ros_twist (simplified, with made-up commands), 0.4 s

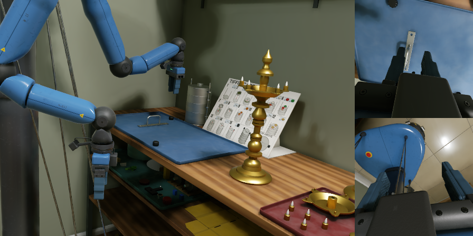R 190 -216 815, 0 0 -100, 0 -100 0, 94. L 469 478 1024, -1 11 -99, 50 -86 -10, 32. Base. Camera 281 -1242 1308, 12 96 -24, 99 -11 8

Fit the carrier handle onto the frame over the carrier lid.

right_twist: {linear: {x: 0.000, y: 0.000, z: 0.000}, angular: {x: 0.00, y: 0.00, z: 0.00}}
right_gripper: {position: 0.094}
left_twist: {linear: {x: -0.181, y: -0.085, z: -0.113}, angular: {x: 0.07, y: 0.15, z: 0.00}}
left_gripper: {position: 0.032}
cmd_vel: {linear: {x: 0.000, y: 0.000}, angular: {z: 0.000}}
